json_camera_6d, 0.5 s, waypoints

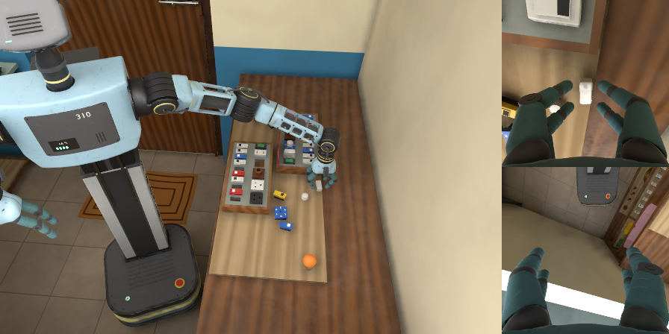R -504 148 803, 0 65 76, 95 -23 20, 112, tips 19 -66 131, 19 66 131, -19 66 131, -19 -66 131. L 257 57 1374, -1 66 76, 100 -2 2, 34, tips 19 25 131, 19 -25 131, -19 -25 131, -19 26 131. Base. Camera 1132, 0 -65 -76
{"right": {"position": [-0.504, 0.148, 0.803], "rotation": [-0.304, -0.723, 0.621, 0.953, -0.231, 0.198], "gripper": 0.112, "thumb": [0.019, -0.066, 0.131], "index": [0.019, 0.066, 0.131], "middle": [-0.019, 0.066, 0.131], "ring": [-0.019, -0.066, 0.131]}, "left": {"position": [0.257, 0.057, 1.374], "rotation": [-0.028, -0.755, 0.655, 1.000, -0.016, 0.024], "gripper": 0.034, "thumb": [0.019, 0.025, 0.131], "index": [0.019, -0.025, 0.131], "middle": [-0.019, -0.025, 0.131], "ring": [-0.019, 0.026, 0.131]}, "base": [0.000, 0.000, 0.000]}

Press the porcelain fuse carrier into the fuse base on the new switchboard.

{"right": {"position": [-0.504, 0.148, 0.803], "rotation": [-0.303, -0.724, 0.620, 0.953, -0.231, 0.197], "gripper": 0.112, "thumb": [0.019, -0.066, 0.131], "index": [0.019, 0.066, 0.131], "middle": [-0.019, 0.066, 0.131], "ring": [-0.019, -0.066, 0.131]}, "left": {"position": [0.257, 0.066, 1.385], "rotation": [-0.024, -0.756, 0.654, 1.000, -0.017, 0.018], "gripper": 0.014, "thumb": [0.019, 0.014, 0.128], "index": [0.019, -0.009, 0.127], "middle": [-0.019, -0.009, 0.127], "ring": [-0.019, 0.011, 0.127]}, "base": [0.000, 0.000, -0.001]}
